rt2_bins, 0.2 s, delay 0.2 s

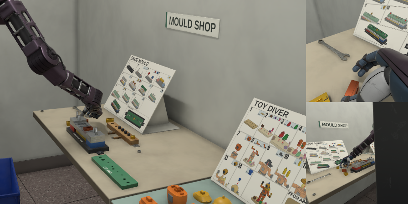R 411 -118 43, -32 58 -75, 87 49 0, 46, tips 13 10 105, 20 68 105, 5 69 106, -8 34 55, -18 33 50. Base. Camera -188 -1756 594, 48 84 -27, 87 -49 4

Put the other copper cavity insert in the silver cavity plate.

0 127 128 122 128 128 128 109 128 128 128 128 128 128 128 128 128 128 128 128 128 128 128 128 128 128
